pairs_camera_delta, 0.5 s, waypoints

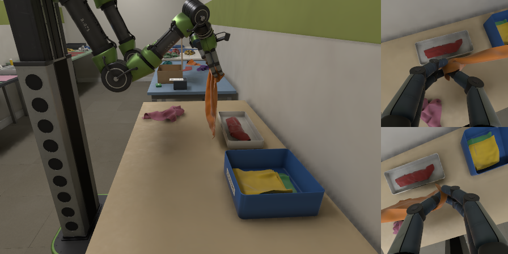R 108 -215 948, 34 89 32, -21 40 -89, 0, tips 0 -5 146, 12 2 147, -12 5 147. L 95 -312 1167, 51 84 17, -34 38 -86, 0, tips 0 6 145, 12 -2 147, -12 -3 146. Base. Camera 524, 0 -91 -40

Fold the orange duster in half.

R: position x=+0 y=+0 z=+0 thumb thumb_x=+0 thumb_y=+30 thumb_z=-19 index index_x=+0 index_y=-24 index_z=-14 middle middle_x=+0 middle_y=-24 middle_z=-14 | L: thumb thumb_x=+0 thumb_y=-27 thumb_z=-17 index index_x=+0 index_y=+24 index_z=-14 middle middle_x=+0 middle_y=+20 middle_z=-11 | base forward=+0 left=+0 turn_left=+0.0
